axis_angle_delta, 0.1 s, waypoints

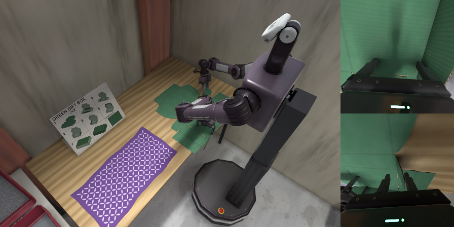R 481 -285 864, -37 20 -91, -2 -98 -21, 40. L 303 -21 795, 0 0 -100, -100 0 0, 110. Base. Camera -83 854 2073, 40 -50 -77, -77 -64 1

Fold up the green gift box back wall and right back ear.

right position: 0.0 -0.1 -0.1; rotation: 0.92 0.11 -0.38 0.9; gripper: 4.0
left position: -0.1 0.2 -0.8; rotation: 0.17 0.91 0.37 0.6; gripper: 11.0
base: 0.0 0.1 0.0
